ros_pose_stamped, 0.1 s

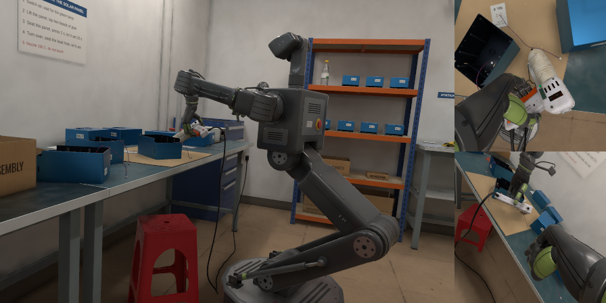R 476 -253 912, 7 10 -99, 64 76 12, 0, tips 21 44 80, 18 48 124, 6 43 75, -10 40 66, -22 39 60. L 543 0 849, -24 -64 -73, -44 -60 67, 49, tips 15 -14 125, 21 -79 126, 3 -78 126, -12 -78 122, -28 -71 109. Base. Camera -616 1268 965, 60 -79 -12, -79 -61 7
right_pose: {position: {x: 0.4757, y: -0.2530, z: 0.9122}, orientation: {x: 0.344, y: 0.937, z: 0.060, w: 0.015}}
right_gripper: {position: 0.0000}
right_thumb: {thumb_x: 0.0207, thumb_y: 0.0440, thumb_z: 0.0804}
right_index: {index_x: 0.0176, index_y: 0.0476, index_z: 0.1245}
right_middle: {middle_x: 0.0060, middle_y: 0.0435, middle_z: 0.0745}
right_ring: {ring_x: -0.0099, ring_y: 0.0399, ring_z: 0.0664}
right_little: {little_x: -0.0223, little_y: 0.0388, little_z: 0.0596}
left_pose: {position: {x: 0.5429, y: -0.0004, z: 0.8492}, orientation: {x: 0.894, y: -0.255, z: -0.029, w: 0.367}}
left_gripper: {position: 0.0494}
left_thumb: {thumb_x: 0.0150, thumb_y: -0.0142, thumb_z: 0.1248}
left_index: {index_x: 0.0208, index_y: -0.0790, index_z: 0.1261}
left_middle: {middle_x: 0.0034, middle_y: -0.0782, middle_z: 0.1256}
left_ring: {ring_x: -0.0123, ring_y: -0.0777, ring_z: 0.1219}
left_little: {little_x: -0.0278, little_y: -0.0710, little_z: 0.1093}
base: {forward: 0.0000, left: 0.0000, turn_left: 0.000}

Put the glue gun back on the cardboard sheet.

right_pose: {position: {x: 0.4755, y: -0.2531, z: 0.9122}, orientation: {x: 0.344, y: 0.937, z: 0.060, w: 0.016}}
right_thumb: {thumb_x: 0.0210, thumb_y: 0.0445, thumb_z: 0.0807}
right_index: {index_x: 0.0176, index_y: 0.0472, index_z: 0.1246}
right_middle: {middle_x: 0.0059, middle_y: 0.0432, middle_z: 0.0746}
right_ring: {ring_x: -0.0097, ring_y: 0.0394, ring_z: 0.0671}
right_little: {little_x: -0.0222, little_y: 0.0390, little_z: 0.0597}
left_pose: {position: {x: 0.5355, y: -0.0037, z: 0.8190}, orientation: {x: 0.917, y: -0.297, z: -0.018, w: 0.264}}
left_gripper: {position: 0.0345}
left_thumb: {thumb_x: 0.0146, thumb_y: -0.0287, thumb_z: 0.1229}
left_index: {index_x: 0.0207, index_y: -0.0699, index_z: 0.1250}
left_middle: {middle_x: 0.0038, middle_y: -0.0713, middle_z: 0.1241}
left_ring: {ring_x: -0.0119, ring_y: -0.0763, ring_z: 0.1216}
left_little: {little_x: -0.0281, little_y: -0.0718, little_z: 0.1093}
